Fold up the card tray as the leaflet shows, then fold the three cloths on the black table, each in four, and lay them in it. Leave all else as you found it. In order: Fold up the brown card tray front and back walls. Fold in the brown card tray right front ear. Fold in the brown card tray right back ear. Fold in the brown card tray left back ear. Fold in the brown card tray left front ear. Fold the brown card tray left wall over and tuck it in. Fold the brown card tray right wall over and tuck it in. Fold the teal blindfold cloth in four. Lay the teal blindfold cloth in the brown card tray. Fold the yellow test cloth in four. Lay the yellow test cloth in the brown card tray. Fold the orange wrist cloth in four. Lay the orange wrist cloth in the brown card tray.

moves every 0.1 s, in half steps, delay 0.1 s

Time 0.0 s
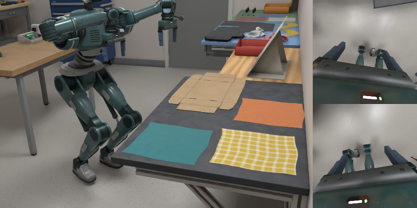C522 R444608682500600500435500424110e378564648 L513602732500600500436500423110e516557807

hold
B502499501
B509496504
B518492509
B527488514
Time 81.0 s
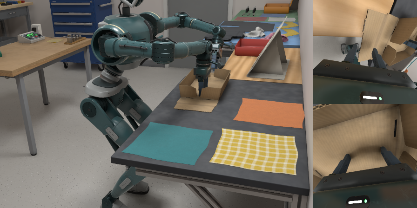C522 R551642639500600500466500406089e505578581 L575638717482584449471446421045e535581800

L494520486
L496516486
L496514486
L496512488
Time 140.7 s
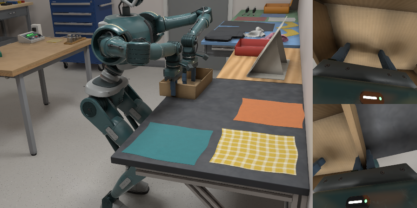C522 R516640630500600502460502408009e481574564 L537642674501600500447500415085e564567741

R500506500490498504500
R502506500488498504500
hold
hold
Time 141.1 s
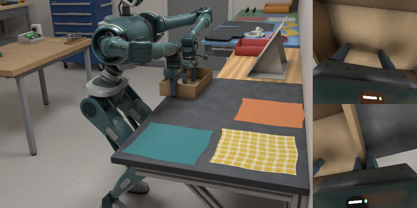C522 R516640630499600498460498409009e484573565 L537642674501600500447500415085e564568741

R502510502492500504504
R502514502
R502516502
R502520502496498502500
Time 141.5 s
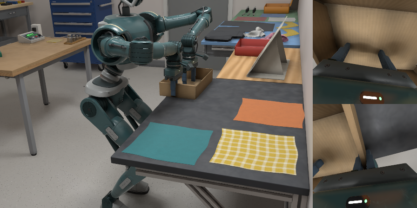C522 R516640630498600497459497409009e484573565 L537642674501600500447500415085e564568741

R502522502
R502524502
R502526502496500502500
R502528502498500502500
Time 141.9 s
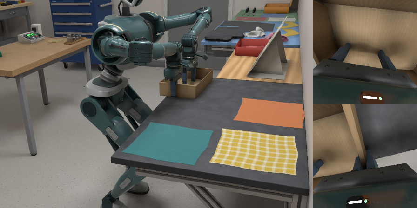C522 R516641630499600498460498408010e484573565 L537642674501600500447500415085e564568741

hold
R500524502
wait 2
R500524502
R500526502
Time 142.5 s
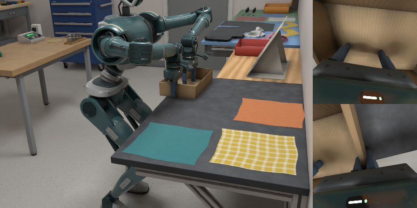C522 R516642630500600498459498409009e484574565 L537642674501600500447500415085e564568741

hold
hold
hold
R500512502498498502500
R500502502500498502510
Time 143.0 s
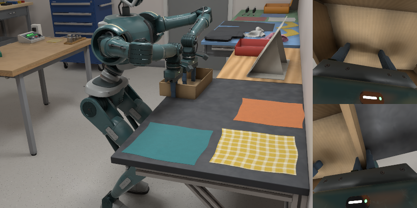C522 R516642630500600499459499409009e484574565 L537642674501600500447500415085e564568741

R500500502502498502505
R500500504502498500514
R500498500502500500500
R500492500
